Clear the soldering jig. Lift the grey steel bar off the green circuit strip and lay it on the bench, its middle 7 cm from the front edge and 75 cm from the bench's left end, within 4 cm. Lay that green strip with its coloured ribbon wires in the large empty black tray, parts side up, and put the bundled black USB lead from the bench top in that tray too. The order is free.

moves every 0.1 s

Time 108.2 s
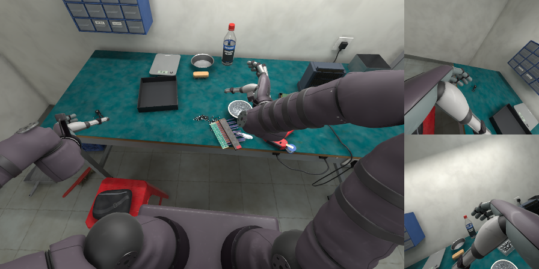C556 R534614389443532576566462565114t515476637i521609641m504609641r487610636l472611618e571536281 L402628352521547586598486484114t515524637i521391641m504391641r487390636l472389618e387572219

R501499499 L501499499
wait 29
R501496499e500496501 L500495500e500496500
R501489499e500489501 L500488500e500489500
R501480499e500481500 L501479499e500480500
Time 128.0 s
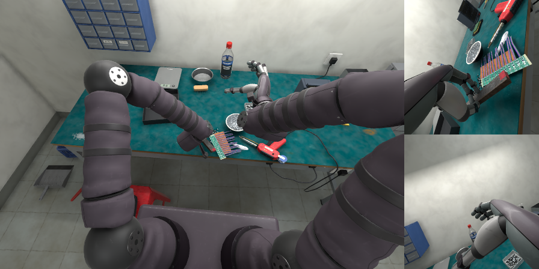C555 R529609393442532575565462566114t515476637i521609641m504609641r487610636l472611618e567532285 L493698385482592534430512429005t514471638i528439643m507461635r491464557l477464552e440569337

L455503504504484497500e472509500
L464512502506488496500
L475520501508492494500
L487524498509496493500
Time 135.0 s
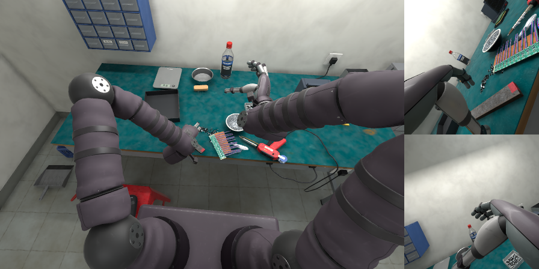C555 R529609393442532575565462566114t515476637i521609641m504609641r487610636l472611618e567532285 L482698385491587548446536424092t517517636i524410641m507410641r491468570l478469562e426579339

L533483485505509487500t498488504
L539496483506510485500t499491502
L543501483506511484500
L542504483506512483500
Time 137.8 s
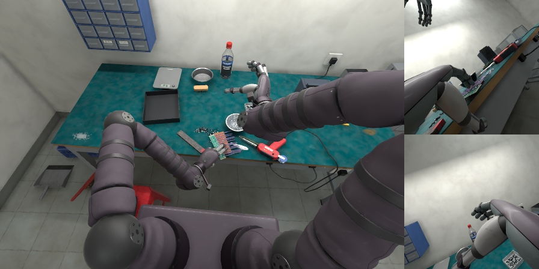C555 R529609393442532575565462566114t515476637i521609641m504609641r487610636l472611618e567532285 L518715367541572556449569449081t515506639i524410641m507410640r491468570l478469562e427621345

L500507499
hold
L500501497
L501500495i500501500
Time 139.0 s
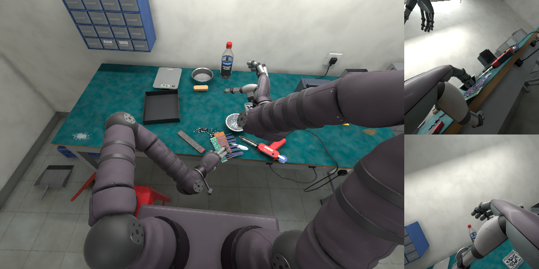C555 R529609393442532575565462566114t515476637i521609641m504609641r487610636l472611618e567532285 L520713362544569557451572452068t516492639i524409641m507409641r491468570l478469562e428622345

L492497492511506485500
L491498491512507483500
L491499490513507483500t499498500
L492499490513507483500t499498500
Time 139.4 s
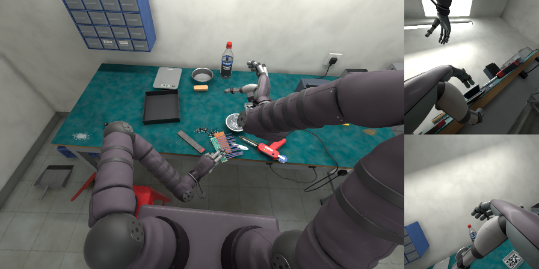C555 R529609393442532575565462566114t515476637i521609641m504609641r487610636l472611618e567532285 L518712360561550562463587467064t515487639i524409641m507409641r491468570l478469562e423631342

L493500490512507484500
L494500491511507485500t500508500i500502500m500502500
L494500493509506487500t501498500i500507500m499507499r500500498l500499498
L495500494507504490500t500499500i500510500m500510500r500500501l500500501
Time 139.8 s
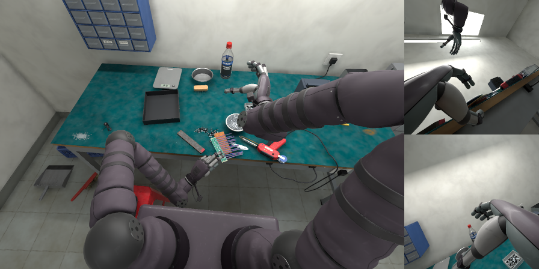C555 R529609393442532575565462566114t515476637i521609641m504609641r487610636l472611618e567532285 L516711357572532562475595479064t515490639i524411641m507411640r491468569l478468562e422640339

L497500496505503494500t500495500i500512500m500512500r500500501l500500501
Li500512500m500512500
L500499499i500512500m500512500
Lt500499500i500512500m500512500
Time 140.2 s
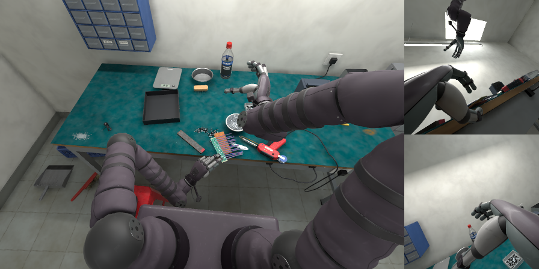C555 R529609393442532575565462566114t515476637i521609641m504609641r487610636l472611618e567532285 L516711356575526561480597484042t515485639i524428641m506429640r491468570l478468563e423643338

Lt500498500i500512500m500512500
Lt500496500i500505500m500505500
Lt500494500i500505500m500505500
Lt500497499i500503499m500503499r500500499
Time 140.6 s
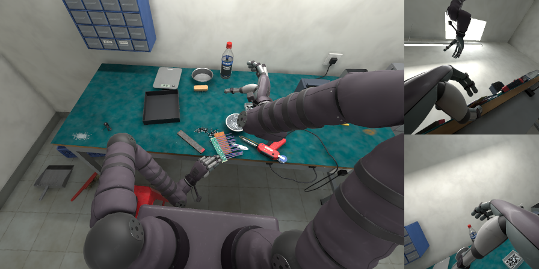C555 R529609393442532575565462566114t515476637i521609641m504609641r487610636l472611618e567532285 L516710356575526561480597484028t515480639i524438641m506438640r491468570l478468563e423643338

Lt501485497i499511497m500510497r500500497l500499497
Lt500497500i500501500m500501500r500501500l499500500
Lt500494500i500502500m500502500r501500500l500500499
Lt499504502i501496502m500496502r500500502l500500502
hold
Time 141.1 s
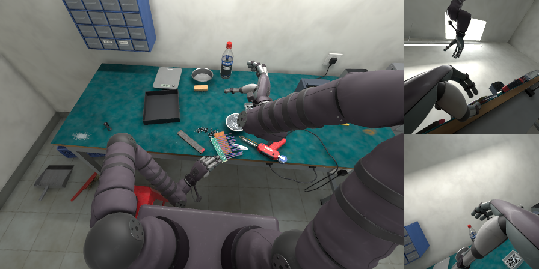C555 R529609393442532575565462566114t515476637i521609641m504609641r487610636l472611618e567532285 L516710356575526561480597484017t515473639i524442640m506442640r492468569l478468562e423643338

Ll500500501
Li500499500
Lt500501500
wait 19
L503500502t500499500i500501500m500501500
L507500506500499500500
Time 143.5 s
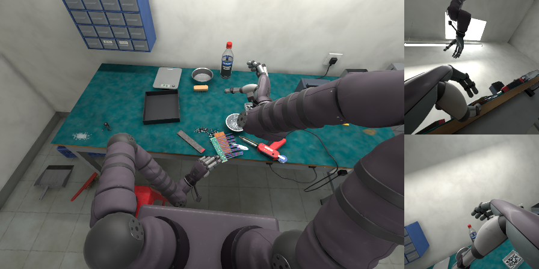C555 R529609393442532575565462566114t515476637i521609641m504609641r487610636l472611618e567532285 L516711357575526561480597484022t515476640i524440641m506440640r491468570l478468563e423643338

L512500509
L514500510
L514500509
L511500508
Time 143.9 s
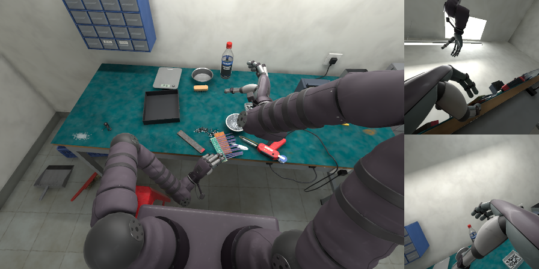C555 R529609393442532575565462566114t515476637i521609641m504609641r487610636l472611618e567532285 L520711360574526562480597484020t515476640i524441641m506441640r491468570l478468563e425644339

L507499505
hold
hold
Lt500495500i500505500m500505500
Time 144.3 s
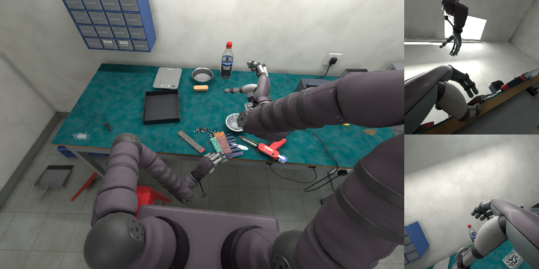C555 R529609393442532575565462566114t515476637i521609641m504609641r487610636l472611618e567532285 L522711362574526562480597484020t515476640i524441641m506441640r491468570l478468563e427644339

hold
Lt500495500i500505500m500505500
Lt500495500i500505500m500505500
Lt500496500i500505500m500505500
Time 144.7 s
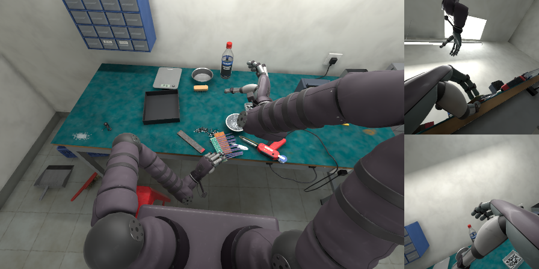C555 R529609393442532575565462566114t515476637i521609641m504609641r487610636l472611618e567532285 L522711362574526562480597484008t515470640i524447641m506447641r491468570l478468563e427644339

Lt500496500i500506500m500505500
Lt500495500i500506500m500505500
Lt500495500m500500499
Lt500497499i499501499m500502499r500500499
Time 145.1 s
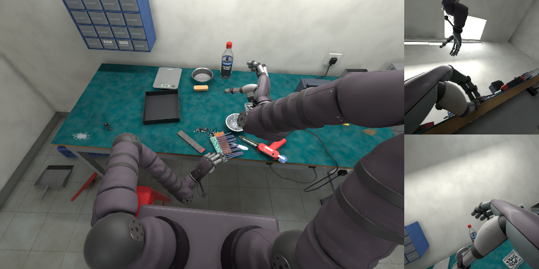C555 R529609393442532575565462566114t515476637i521609641m504609641r487610636l472611618e567532285 L522711362574526562480597484000t515467640i525452641m507451641r491468570l478468563e427644339

Lt501492497i498503498m499504498r500500497l500500497
Lt501488496i498505497m499507497r500500496
Lt501489496r500500496l500500497
Lt501488496i498506497m500507497r500499496l500499497
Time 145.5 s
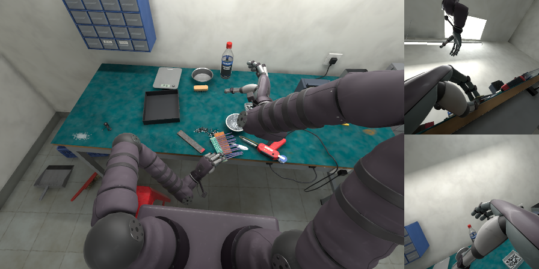C555 R529609393442532575565462566114t515476637i521609641m504609641r487610636l472611618e567532285 L522711362574526562480597484000t515465640i524452641m506451641r491468567l478468560e427644339

Lr500499496l500499497
Lr500499497l500499497
Li499505498r500499497l500499497
hold
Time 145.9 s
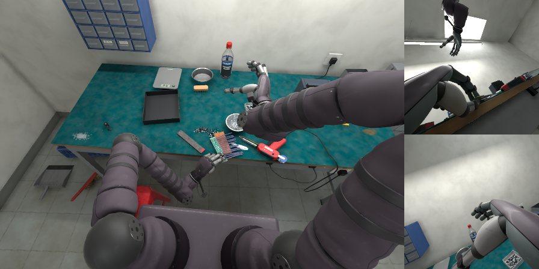C555 R529609393442532575565462566114t515476637i521609641m504609641r487610636l472611618e567532285 L522711362574526562480597484000t515465639i523453640m507451641r491466562l478467556e427644339

Lr500499497l500499497
hold
Lr500499497l500499498
hold
Lr500498499l499499499
L500495499
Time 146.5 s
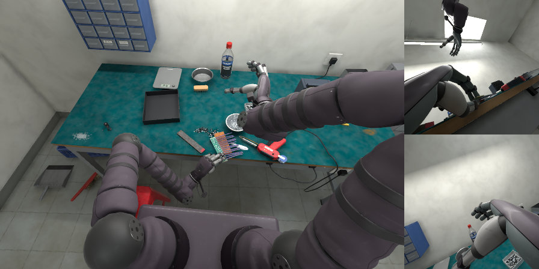C555 R529609393442532575565462566114t515476637i521609641m504609641r487610636l472611618e567532285 L522711362574526562480597484000t515465639i523453640m507451641r491465558l478465553e427644339

L500489499
L500479499
L500471499
L500463499
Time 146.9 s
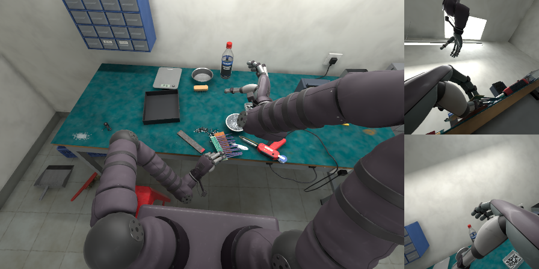C555 R529609393442532575565462566114t515476637i521609641m504609641r487610636l472611618e567532285 L522707362574526562480597484000t515465639i523453640m507452641r491463558l477465552e425639340

L500456499
L500453499t500489497
L500454499
L501460499
